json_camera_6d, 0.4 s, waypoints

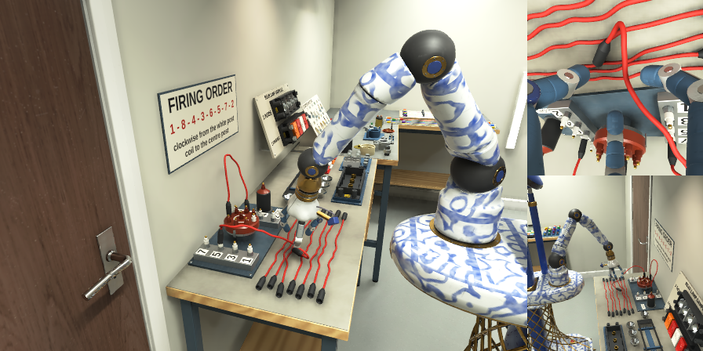R 97 168 987, -9 79 61, -92 17 -34, 53, tips 0 -35 147, 30 18 146, -30 17 147. Base. Camera 623, -3 -93 -37
{"arm": {"position": [0.097, 0.168, 0.987], "rotation": [0.372, 0.596, -0.712, -0.924, 0.166, -0.344], "gripper": 0.053, "thumb": [0.000, -0.035, 0.147], "index": [0.030, 0.018, 0.146], "middle": [-0.030, 0.017, 0.147]}, "base": [0.000, 0.000, 0.000]}

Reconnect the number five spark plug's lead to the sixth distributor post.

{"arm": {"position": [0.094, 0.219, 1.027], "rotation": [0.381, 0.602, -0.702, -0.919, 0.165, -0.357], "gripper": 0.053, "thumb": [0.000, -0.035, 0.147], "index": [0.030, 0.018, 0.146], "middle": [-0.030, 0.017, 0.146]}, "base": [0.000, 0.000, 0.000]}
